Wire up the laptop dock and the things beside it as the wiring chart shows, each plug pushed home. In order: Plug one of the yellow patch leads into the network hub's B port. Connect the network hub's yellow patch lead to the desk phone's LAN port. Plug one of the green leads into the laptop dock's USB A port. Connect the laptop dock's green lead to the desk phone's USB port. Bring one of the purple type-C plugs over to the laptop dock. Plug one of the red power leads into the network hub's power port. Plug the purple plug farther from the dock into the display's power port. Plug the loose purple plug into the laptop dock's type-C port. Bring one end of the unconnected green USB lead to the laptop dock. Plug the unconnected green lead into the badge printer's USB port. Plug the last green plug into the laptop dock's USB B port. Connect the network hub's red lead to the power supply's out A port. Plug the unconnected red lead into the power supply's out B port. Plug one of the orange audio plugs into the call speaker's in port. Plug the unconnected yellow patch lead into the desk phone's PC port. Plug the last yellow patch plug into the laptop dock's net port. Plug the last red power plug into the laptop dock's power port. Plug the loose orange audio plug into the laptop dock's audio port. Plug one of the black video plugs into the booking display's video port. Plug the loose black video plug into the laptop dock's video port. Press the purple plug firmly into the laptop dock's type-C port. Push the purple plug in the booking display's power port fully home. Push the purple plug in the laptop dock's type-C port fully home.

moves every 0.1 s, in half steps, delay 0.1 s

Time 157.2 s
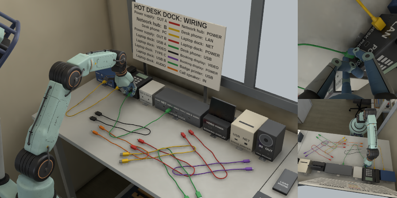C535 R455781660513597519559477577021t500528602i513502647m486502648e402697578

R498500508502514499500
R498498508500516500500
R498500508500516500500
R498502508500516500500
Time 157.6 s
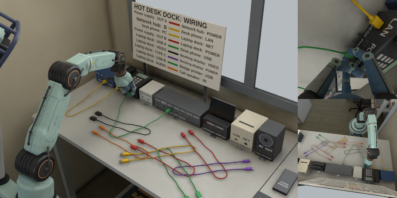C535 R455781661516597519566476571021t500529602i513501647m486502648e401697578

R498502508500516500500
R500502507502514499500
R503500505502502499500
R505500501500490500500
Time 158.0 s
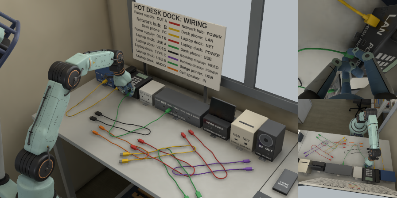C535 R454781662518597517574476563021t500528602i513501647m486501648e401698579

R507502500500486500500
R507502500500484500500
R507500500502484499500
R507500500502484499500
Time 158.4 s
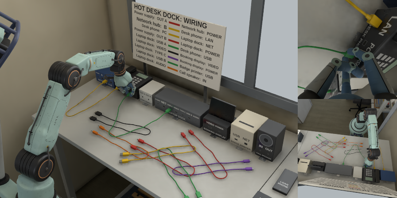C535 R454781661516597518568476570021t500529602i513501647m486501648e401697578

R507500500500484500500
R507502500500486500500
R502502503500498500500
R499500505500512500500
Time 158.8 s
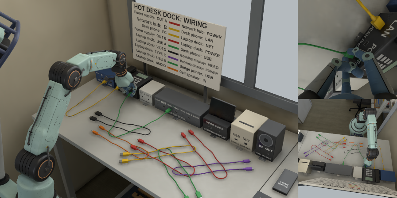C535 R455781661514597520559476577021t500528602i513501647m486501648e402697577

R498500508500518500500
R498502508502518499500
R499502505502514499500
R499500505500508500500
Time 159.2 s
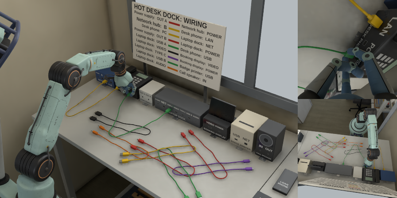C535 R455781661516597519567476570021t500529602i513501647m486501648e401697578

R500500504500502500500
R504502502500496500500
R504502502500494500500
R504500502500494500500
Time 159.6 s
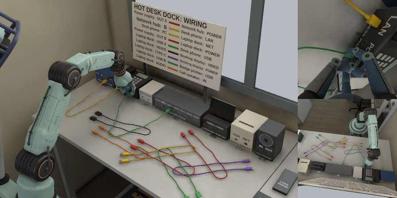C535 R454781661516597518569476568021t500529602i513501647m486501648e401697578

R504500502
R504500502502498499500
hold
R502502503
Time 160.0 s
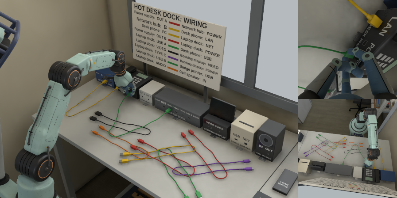C535 R455781661516597519567476570021t500528602i513501647m486501648e402697578

hold
R501500502
R499500498
R497500499
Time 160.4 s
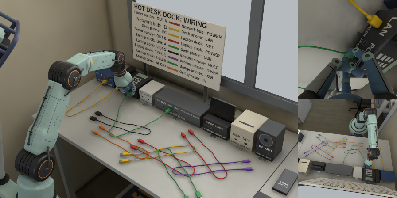C535 R455781661516597519567475570021t500529602i513501647m486501648e401697578

R497500499
hold
hold
hold
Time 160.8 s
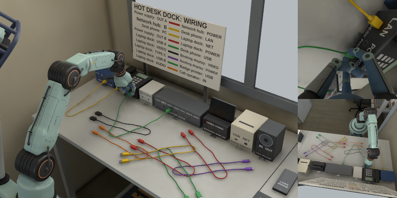C535 R454781661516597519567475570021t500528602i513502647m486503648e401697577

hold
Ri510506500m492505500
Ri511506499m488507500
Ri511506498m488507499
Ri507505500m494505500
Ri499502501m502501500
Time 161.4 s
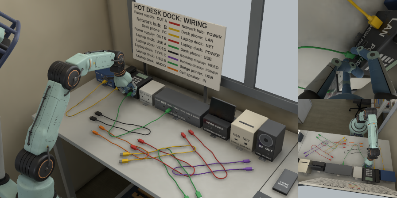C535 R454781661516597519567475570034t500529602i521508646m477508648e401697577

Ri496501501m506500500
Ri495500500
Rm504500499
hold
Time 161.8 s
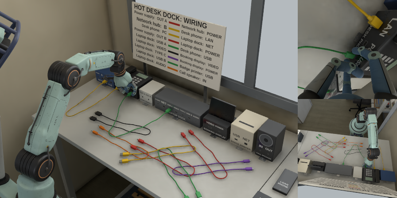C535 R454781661516597519567475570033t500529602i520510647m480510647e401697577

hold
hold
hold
R494502490499498498500
R487506482501496497500
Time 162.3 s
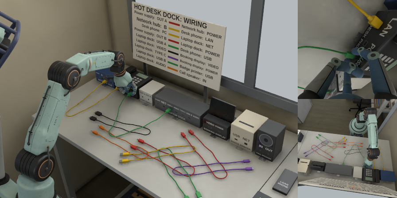C535 R454781661516597519566475571031t500528602i519510647m482510647e401697577

R485506483502496496500
R489504485502496496500
hold
hold
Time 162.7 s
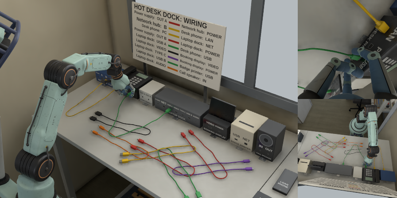C535 R451782657518596521563472572031t500529602i519510647m482510647e399693574

hold
hold
Ri491496500m509495500
Ri490495500m510495500
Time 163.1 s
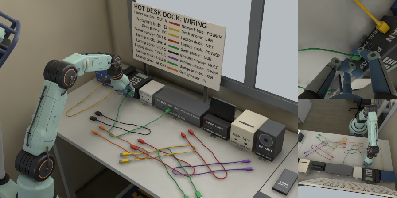C535 R451782657518596521563472572031t500528602i519510647m482510647e399693574

hold
hold
Ri498499500
hold
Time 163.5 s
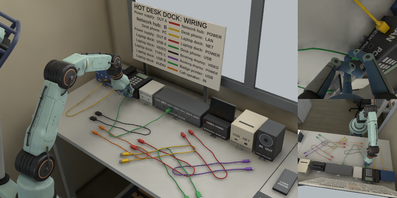C535 R451782657518596521564472572017t500528602i510505647m491505647e399693574

hold
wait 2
R501500502
R503500505
R504500507
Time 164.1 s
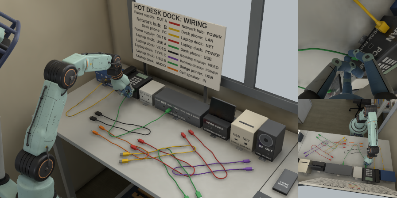C535 R452782657518596521564472572017t500528602i509505647m491505647e399693574

R506500506
R507500508i499502500
R508500509i498504500m502503500
R509500511i498508500m502506500
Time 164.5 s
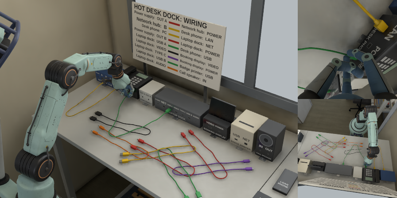C535 R452782658518596521564473572015t500529602i509501646m491502646e399694575

R512500512i497512501m503511501
R513502514i497516502m503515502
R514502515i497521502m503519502
R514500515
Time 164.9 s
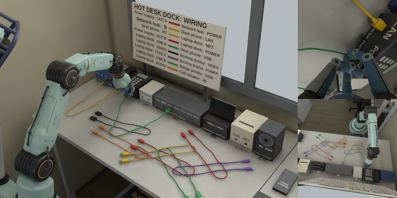C535 R453782660517596520564473572015t500529602i509502646m491502646e400695576

R516500516501500497500i499505501m500505501
Ri499508502m501508502
R514502515i498513503m501513503
Ri498522504m501521504
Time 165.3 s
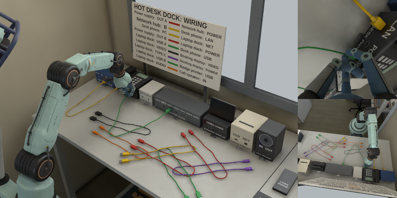C535 R454782661518596520564474573015t500528602i509497645m491497645e401696577

Ri500524505m499525505
R509502508i503526506m496526506
R503502501
R496502493
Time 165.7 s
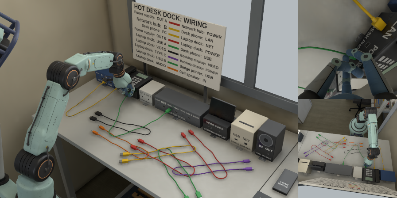C535 R454782660518596519564474573015t500529602i509501647m491501647e401696577

R492504491
R492502491
R498502497i498491495m502490495
Ri500484494m502481493
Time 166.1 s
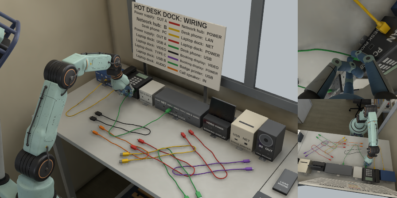C535 R451782657518596520564473572027t500528602i510514650m489516650e399693574

Ri501483494
Rm501491497
hold
hold
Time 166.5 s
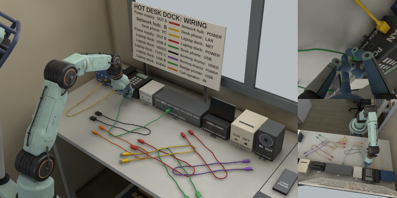C535 R452782657519596520563473572017t500529602i511497644m491496643e399693574

hold
Ri498501498m502500498
Ri505510501m493511502
Ri506512503m492513503
Ri506510504m493511504
Rm496506502
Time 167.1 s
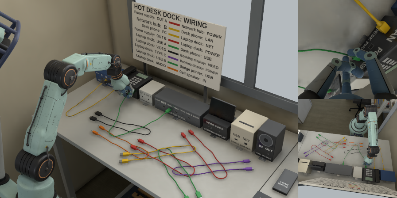C535 R452782657519596520563473572021t500528602i514504644m487504645e399693574

Ri501502501
hold
Ri500501500
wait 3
R496484493
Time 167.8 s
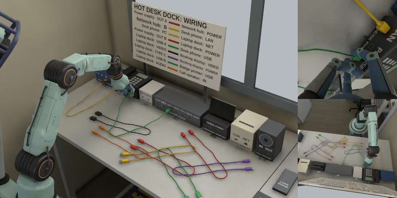C535 R452782657519596520563473572028t500529602i516509647m483509647e399693574

R492466482
R488448456
R490440432
R502446420
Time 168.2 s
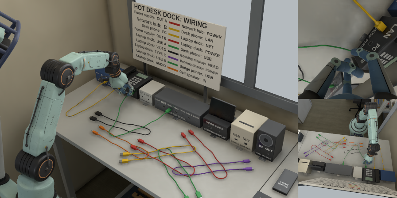C535 R450776653519596521563472572028t500529602i516509647m483509647e396689569

R513462423
R516478444
R511488468
R505496485
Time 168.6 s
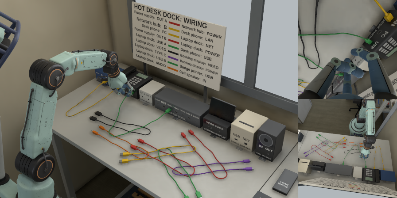C535 R451767637519596521563472572028t500528602i516509647m483509647e391682557

hold
hold
hold
B500499500
B500497500
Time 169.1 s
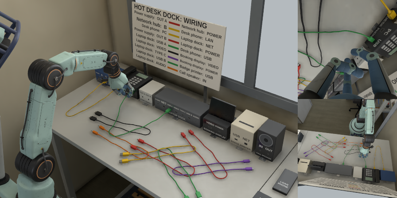C535 R452766635518596520563472572028t500529602i516509647m483509647e391681556

B500493500
R502500499 B500490500
B499486500
B499483500
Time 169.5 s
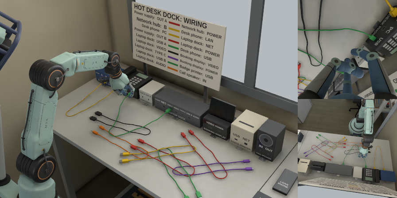C535 R454766633519596520563472572028t500528602i516509647m483509647e393682554

B499480500
B499477500
B499474500
B499471499
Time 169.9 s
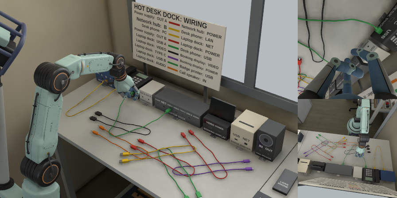C535 R460766627519596520563472572028t500528602i516509647m483509647e399682548

B499469499
B499468500
B499466500
B499464500
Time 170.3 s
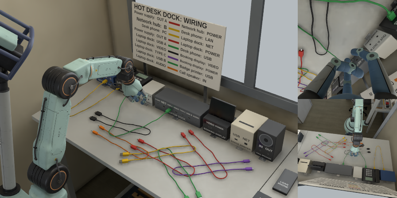C535 R470766618519596520563472572028t500529602i516509647m483509647e409682539

B499463500
B499462500
B499462499
B498462499
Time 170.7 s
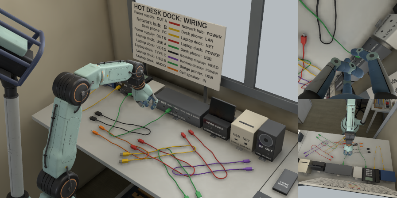C535 R482766607519596520564472572028t500528602i516509647m483509647e421682528

B498462500
B499463500
B499463500
B499465500
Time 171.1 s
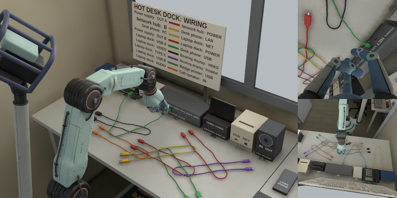C535 R495766595519596520564472572028t500529602i516509647m483509647e433682516

B499467500
B499468500
B499470500
B499472499
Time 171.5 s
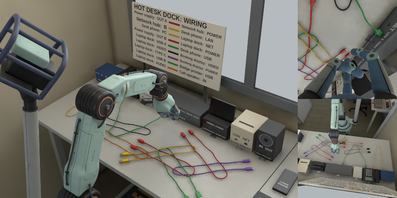C535 R506766585519596520564472572028t500528602i516509647m483509647e444682506

B499475499
B499478500
B499481500
B499484500
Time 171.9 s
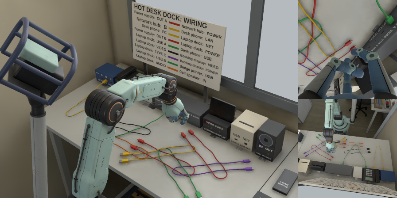C535 R515766577519596520564472572028t500529602i516509647m483509647e453682498

B500487500
B500491500
B500494500
hold
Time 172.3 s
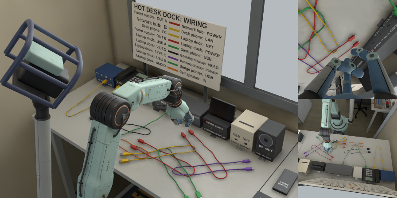C535 R519766573519596520564472572028t500528602i516509647m483509647e457682494

hold
hold
hold
hold
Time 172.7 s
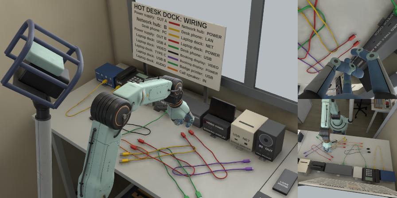C535 R519766573519596520564472572028t500528602i516509647m483509647e457682494

hold
R516500491500502500500
R535498480498504501500
R560498468497512502500
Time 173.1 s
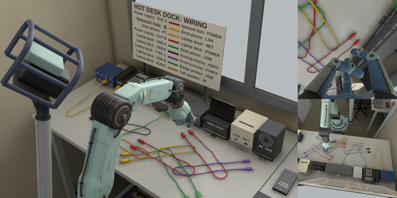C535 R522766571519596520565473571028t500529602i516509647m483509647e458682494

R582500457496524505500
R594502450495532507500
R597504448493540508500
R597506448492544509500
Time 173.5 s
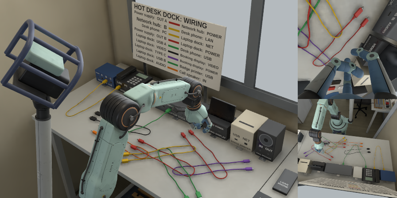C535 R539766561517598513578478558028t500528602i516509647m483509647e464685496

R597508448492546509500
R594512450494546510500
R594516447495544512500
R593522448496540509500
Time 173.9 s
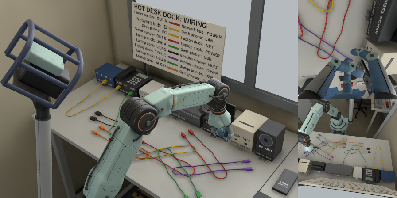C535 R560768550511599504595489528028t500529602i516509647m483509647e479694501

R592530451498534508500
R582540457499524505500
R562546467499514503500
R536538479
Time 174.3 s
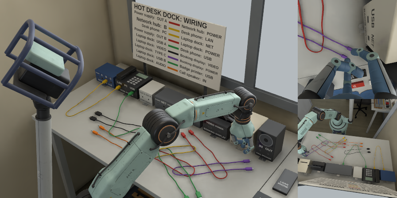C535 R579775539505600500600495507028t500528602i516509647m483510647e496708502

R517528490499502498500
R505514497
hold
R500500500
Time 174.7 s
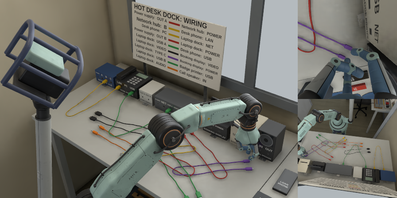C535 R582780537505600500600495505028t500529602i516509647m483510647e500713502

hold
hold
R498502501
R497506502
R497508502
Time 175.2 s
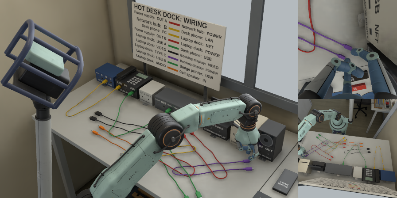C535 R582781537505600500600495505028t500529602i516509647m483510647e500713502

R495508503
R495510503500498500500
R495510503
R494508501
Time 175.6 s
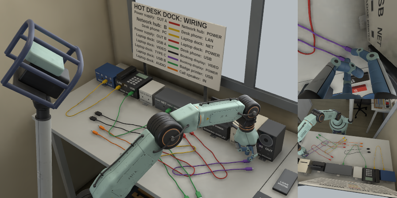C535 R581782538505600500600495505028t500528602i516509647m483510647e499712502

R494508501
R497508502
R497510502502498499500
R494510501
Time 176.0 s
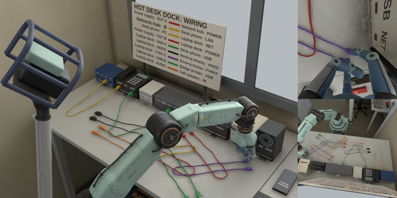C535 R580784538505600500600495506028t500529602i516509647m483510647e499711502

R494508501
R497508502
R498510501
R500510500
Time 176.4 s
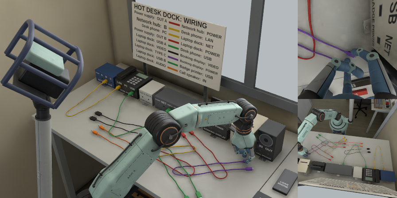C535 R579786539506600501600494506028t500528602i516509647m483510647e498710502

R500510500
R500510500
R500512500
R500512500
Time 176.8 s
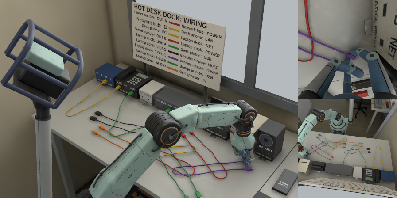C535 R579789539506600501600494506028t500529602i516509647m483510647e498711502

R500500500
Ri501501501m500501501
hold
Rm500500501
